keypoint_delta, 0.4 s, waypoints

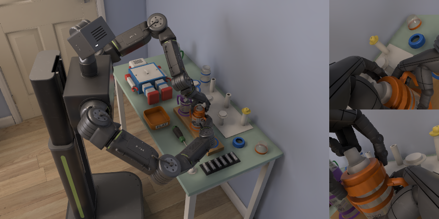R 172 1073 1113, -54 42 73, 81 0 59, 51, tips 12 8 104, 18 71 105, 3 71 105, -10 70 102, -23 67 92. L 172 1012 1113, -1 100 0, -98 -1 -22, 54, tips 13 -5 105, 20 -71 105, 5 -72 105, -8 -34 52, -17 -33 47. Base. Camera 1147, 0 67 74, 100 0 0

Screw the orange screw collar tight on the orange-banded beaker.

R500499502513503507489502490t501528495i499484498m500493499r500496500l500500500 L499500500525500556473500447t500487500i499507500m500505499r500500497l500500497 B500500500
